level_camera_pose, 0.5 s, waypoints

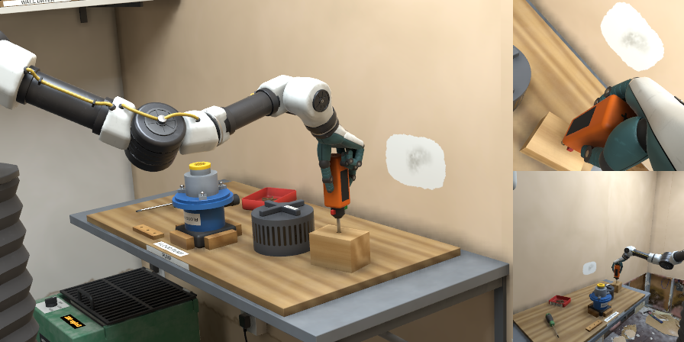R 137 445 1713, 0 100 0, 64 0 77, 35, tips 15 21 124, 24 71 125, 6 71 125, -10 42 56, -22 42 51. Base. Camera 640, -2 23 97, 100 7 0
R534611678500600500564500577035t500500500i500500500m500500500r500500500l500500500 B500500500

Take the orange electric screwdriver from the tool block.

R530592680499600500563501578021t504541483i497478493m499478491
